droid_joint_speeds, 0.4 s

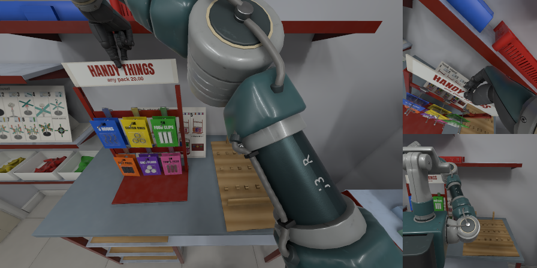R joints 128 -12 -89 38 84 -93 55, 612 155 546, 6 -2 -100, 99 -13 6, 0, tips 15 39 125, 24 52 126, 6 53 126, -10 42 58, -22 41 53. Torso joints 753. Base. Camera 139 -14 626, 77 -12 -63, -16 -99 0

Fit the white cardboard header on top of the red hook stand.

[-0.02, 0.03, 0.00, 0.08, -0.01, 0.01, 0.05, 1.00, 0.000, 0.000, 0.000, 0.000, 0.000, 0.000, 0.000, 0.000, 0.000, 0.000, 0.000, 0.000, 0.000, 0.000, 0.000, 0.000, 0.000, 0.000, 0.000]
